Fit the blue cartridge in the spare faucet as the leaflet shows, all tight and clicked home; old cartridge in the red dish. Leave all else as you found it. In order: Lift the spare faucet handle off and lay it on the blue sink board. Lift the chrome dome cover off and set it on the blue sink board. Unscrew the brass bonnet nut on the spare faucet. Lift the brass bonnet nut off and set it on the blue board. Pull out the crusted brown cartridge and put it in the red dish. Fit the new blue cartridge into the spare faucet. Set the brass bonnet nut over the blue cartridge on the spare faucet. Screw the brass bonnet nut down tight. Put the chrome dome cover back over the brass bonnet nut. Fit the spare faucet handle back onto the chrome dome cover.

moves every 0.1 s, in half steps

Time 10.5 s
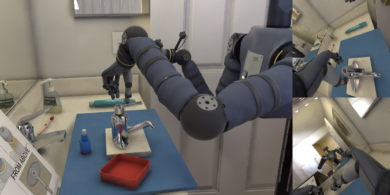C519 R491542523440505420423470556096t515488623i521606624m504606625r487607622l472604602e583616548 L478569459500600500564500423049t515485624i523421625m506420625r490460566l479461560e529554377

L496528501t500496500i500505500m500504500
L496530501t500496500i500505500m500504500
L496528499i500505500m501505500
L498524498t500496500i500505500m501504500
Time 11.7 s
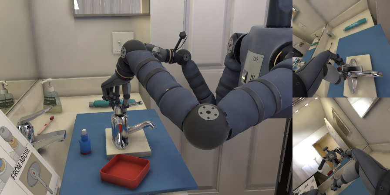C519 R491542523440505420423470556096t515488623i521606624m504606625r487607622l472604602e583616548 L477578459500600500564500423028t515474624i524432626m507429625r490460566l479461560e530559377

Lt501483495i499510497m499509497
Lt502480494i498510497m499510497r500500497l501500497
Lt503477493i498511497m500511496r500500497l501500497
Lt504474491i498512496m500513495
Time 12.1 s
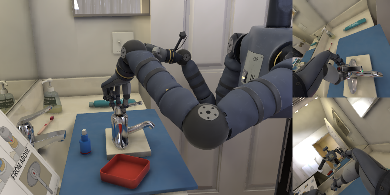C519 R491542523440505420423470556096t515488623i521606624m504606625r487607622l472604602e583616548 L477578459501600500564500423025t514473624i524435625m506430625r490460562l479461555e530559377

Lt504471489i498514495m500515494r500500497l500500498
Lt505468487i498516495m500516494l500500498
Lr500499497l500500498
Lm499517493l500499498
Lr500499498
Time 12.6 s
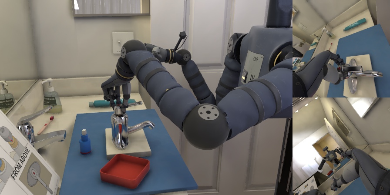C519 R491542523440505420423470556096t515488623i521606624m504606625r487607622l472604602e583616548 L477578459500600500564500423024t515472624i525436625m506430625r491459558l479460552e530559377

L498496500
L498492500r499499499l500499499
L498488500
L498486500
L500484500r500499499l500499499
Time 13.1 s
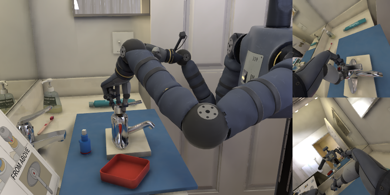C519 R491542523440505420423470556096t515488623i521606624m504606625r487607622l472604602e583616548 L477577459501600500564499423023t517472624i525436625m506431625r490458557l478459551e530558377

L500490500
L500494500
L500494500
L500492500
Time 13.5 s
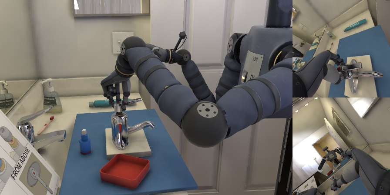C519 R491542523440505420423470556096t515488623i521606624m504606625r487607622l472604602e583616548 L477576459501600500564500423023t517471624i525436625m505431625r490458556l478458551e530557377

Lt501470487r500499500
L500496500
L500496500
hold
